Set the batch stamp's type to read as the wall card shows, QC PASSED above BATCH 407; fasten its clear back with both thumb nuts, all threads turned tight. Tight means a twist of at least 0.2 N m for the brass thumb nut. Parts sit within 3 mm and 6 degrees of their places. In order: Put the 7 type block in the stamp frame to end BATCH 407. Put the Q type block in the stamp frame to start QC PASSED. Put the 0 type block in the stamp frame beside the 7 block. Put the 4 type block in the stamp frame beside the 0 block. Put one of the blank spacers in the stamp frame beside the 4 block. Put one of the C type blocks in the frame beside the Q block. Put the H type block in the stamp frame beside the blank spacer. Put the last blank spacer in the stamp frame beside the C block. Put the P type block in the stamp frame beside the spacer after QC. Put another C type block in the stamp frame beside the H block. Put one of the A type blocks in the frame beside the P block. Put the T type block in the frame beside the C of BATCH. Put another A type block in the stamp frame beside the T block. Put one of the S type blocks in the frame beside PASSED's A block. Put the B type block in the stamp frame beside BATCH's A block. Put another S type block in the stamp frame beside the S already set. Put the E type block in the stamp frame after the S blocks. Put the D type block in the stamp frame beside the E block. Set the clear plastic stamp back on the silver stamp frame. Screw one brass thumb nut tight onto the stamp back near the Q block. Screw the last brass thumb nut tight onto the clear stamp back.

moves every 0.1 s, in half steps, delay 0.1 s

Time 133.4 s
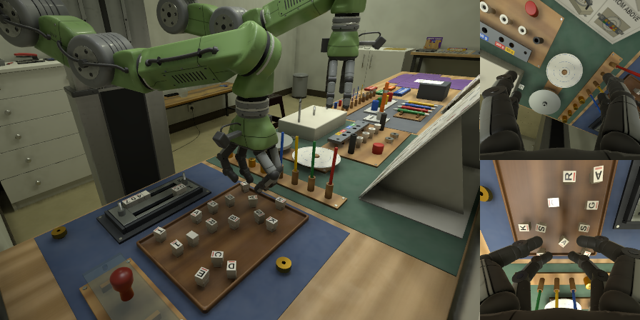C527 R508578366499600500426499568045t518469631i518531630m482521647r482479647e436517391 L562547422500600500474500403126t518574647i518426647m482426647r482574647e496506455

R534516491
R512514496
R502508500
R496504502
hold
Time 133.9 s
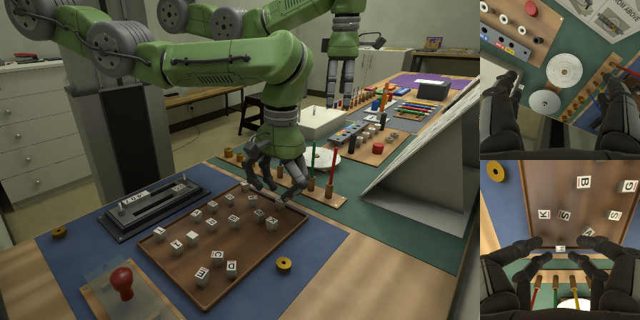C527 R518581364499600500426499567045t518469631i518531630m482521647r482479647e445513388 L562547422500600500474500403126t518574647i518426647m482426647r482574647e496506455

R498500500
hold
R498500500
R496510500
R496520500
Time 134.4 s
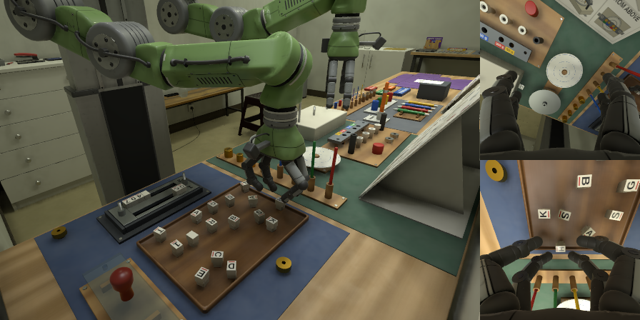C527 R518582364500600500426500567045t518469631i518531630m482521647r482479647e445513388 L562547422500600500474500403126t518574647i518426647m482426647r482574647e496506455

R496524500
R498520500500498498500
R498512500
hold
hold
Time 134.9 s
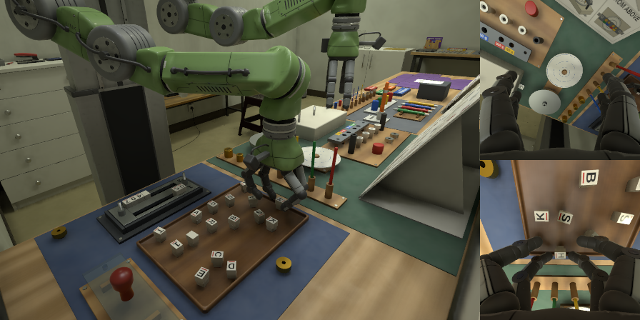C527 R518587364500600500425500566045t518469631i518531630m482521647r482479647e445514388 L562547422500600500474500403126t518574647i518426647m482426647r482574647e496506455

R496498500
Rm500495500r500505500
Rm500496501r500504501
Rm500496501r500504501
Rm500495500r500505500
Rm500494499r500506499
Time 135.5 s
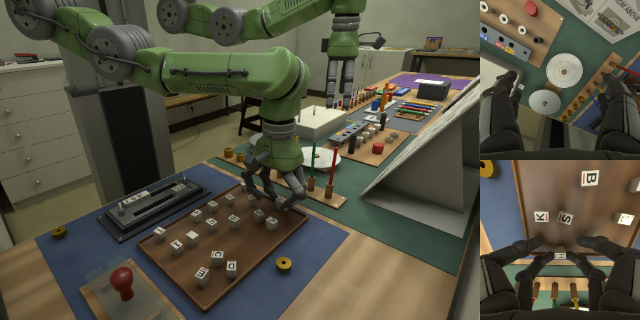C527 R518587364500600500425500566045t518469631i518531630m482517648r482483648e445515388 L562547422500600500474500403126t518574647i518426647m482426647r482574647e496506455

Rm500494499r500506499
Rm500494499r500506499
hold
Rr500506499
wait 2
R498488500
R496474502500502500500
R492458502500506500500
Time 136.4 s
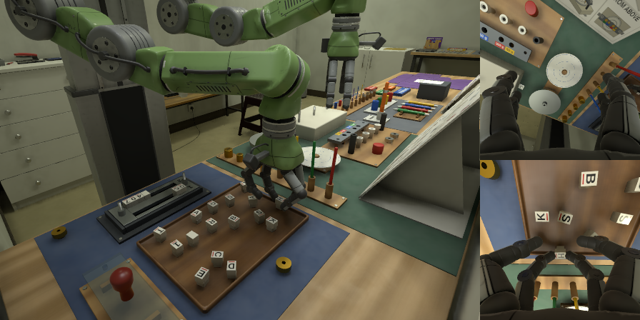C527 R518585364500600500425500567045t518469631i518531630m482516649r482484649e445514388 L562547422500600500474500403126t518574647i518426647m482426647r482574647e496506455

R482456505500514500500
R462466509498538500500
R439482516498566500500
R421492523498590498500
R409498529498606498500
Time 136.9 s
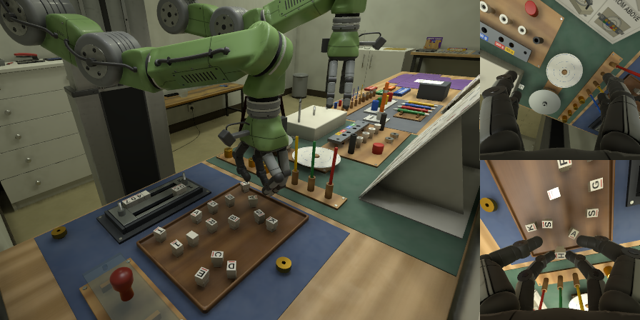C527 R509577367501600499452502588045t518469631i518531630m482516649r482484649e437517391 L562547422500600500474500403126t518574647i518426647m482426647r482574647e496506455

R407500531498612500500
R409502533498614502500
R415502531498616502500
R417502529498616504500
R421502527498616504500
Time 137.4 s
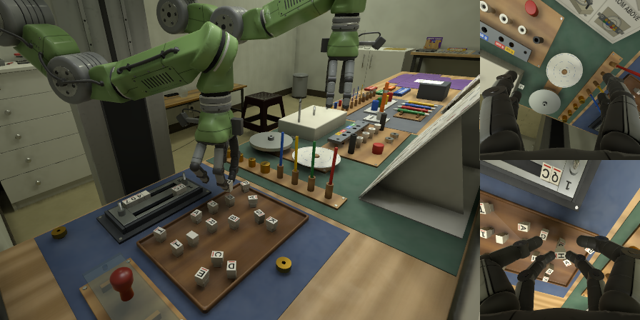C527 R487577374499600496547504588045t518469631i518531630m482516649r482484649e416527398 L562547422500600500474500403126t518574647i518426647m482426647r482574647e496506455

R423502525500614504500e445512516
R425502522500614504500e447508514
R425500518500616504500e449508514
R426502514500616504500
R428502510502612504500
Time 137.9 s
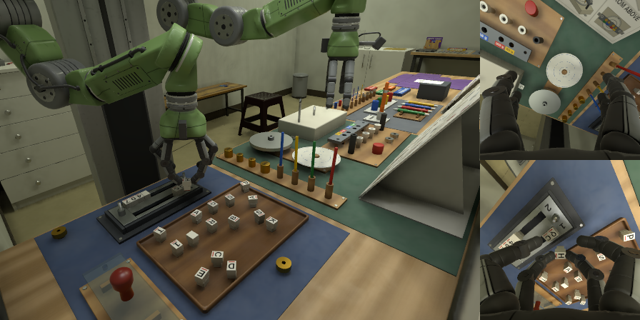C527 R468577380494600499600506506045t518469631i518531630m482516649r482484649e401531403 L562547422500600500474500403126t518574647i518426647m482426647r482574647e496506455

R432502508502604504500
R440500506502592504500e455500517
R456502503502566504500e468498513
R472506501502540502500e482500509
R486512502500518502500e492504504
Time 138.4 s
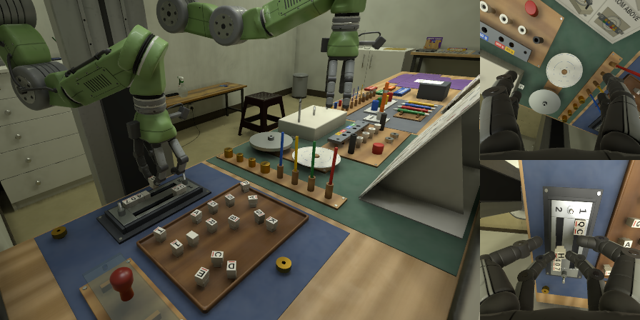C527 R453578382493600507575510434045t518469631i518531630m482516649r482484649e389532407 L562547422500600500474500403126t518574647i518426647m482426647r482574647e496506455

R496516500
R500516500
R500512500
R498506500
hold
